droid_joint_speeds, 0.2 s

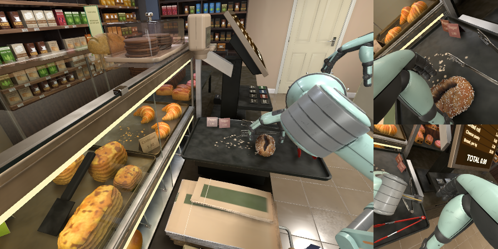R joints 140 8 -78 90 -77 103 -96, 378 67 1263, 0 0 -100, 100 0 0, 96, tips 15 -12 123, 21 106 124, 4 106 125, -13 107 122. L joints -40 139 58 123 84 -89 111, 488 219 1035, 3 2 -100, -78 -62 -4, 86, tips 15 4 124, 21 -97 125, 4 -97 125, -12 -98 122. Torso joints 302. Camera 122 749 1444, 76 -41 -50, -49 -87 -4

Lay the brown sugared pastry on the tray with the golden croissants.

[0.01, -0.01, 0.01, -0.02, 0.00, 0.01, -0.01, 0.00, 0.000, 0.000, 0.000, 0.000, 0.000, 0.000, 0.000, 0.000, 0.000, 0.000, 0.000, 0.000, -0.15, 0.01, -0.08, 0.09, -0.18, 0.07, 0.17, 0.30, 0.000, -0.035, -0.001, 0.000, 0.033, 0.002, 0.000, 0.038, 0.000, 0.000, 0.033, 0.000, -0.006]
